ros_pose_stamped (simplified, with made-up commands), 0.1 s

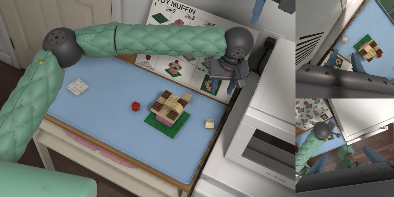R 519 -429 581, 0 0 -100, -48 -88 0, 110. L 635 -376 217, 0 0 -100, -13 99 0, 42. Camera -105 -216 1079, 60 6 -79, 17 -98 5
right_pose: {position: {x: 0.5192, y: -0.4291, z: 0.5806}, orientation: {x: -0.969, y: 0.245, z: 0.001, w: 0.001}}
right_gripper: {position: 0.1100}
left_pose: {position: {x: 0.6352, y: -0.3755, z: 0.2167}, orientation: {x: -0.064, y: 0.998, z: -0.002, w: 0.001}}
left_gripper: {position: 0.0415}

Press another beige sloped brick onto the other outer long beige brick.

right_pose: {position: {x: 0.5190, y: -0.4289, z: 0.5808}, orientation: {x: -0.970, y: 0.245, z: 0.001, w: 0.001}}
left_pose: {position: {x: 0.6351, y: -0.3754, z: 0.1599}, orientation: {x: -0.062, y: 0.998, z: -0.002, w: 0.001}}
